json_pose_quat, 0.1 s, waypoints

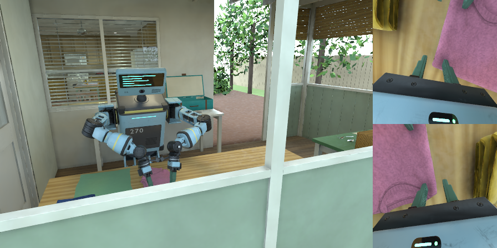R 582 -54 834, 29 19 -94, 95 1 30, 38. L 586 74 837, 31 -18 -93, -95 -1 -31, 39. Base. Camera 1847 -270 1547, -91 32 -26, 33 94 -2
{"right": {"position": [0.582, -0.054, 0.834], "rotation": [0.040, 0.682, 0.710, 0.172], "gripper": 0.038}, "left": {"position": [0.586, 0.074, 0.837], "rotation": [0.047, -0.687, 0.703, -0.175], "gripper": 0.039}, "base": [0.000, 0.000, 0.000]}

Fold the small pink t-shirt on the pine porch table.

{"right": {"position": [0.594, -0.054, 0.834], "rotation": [0.037, 0.682, 0.708, 0.178]}, "left": {"position": [0.599, 0.074, 0.837], "rotation": [0.046, -0.688, 0.703, -0.177]}}
